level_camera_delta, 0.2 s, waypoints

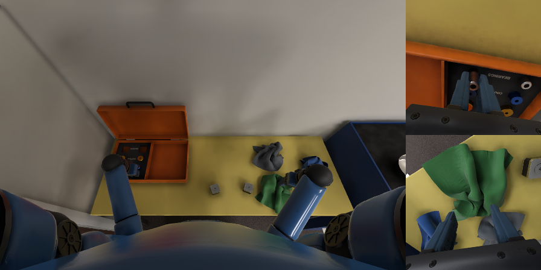R 387 755 217, 4 99 14, -96 0 29, 58. L -348 830 297, 0 99 17, -100 0 0, 18. Base. Head 0 57. Camera 887, 0 84 54, 100 0 0

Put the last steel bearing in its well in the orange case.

L501505499500500500494 B500500500
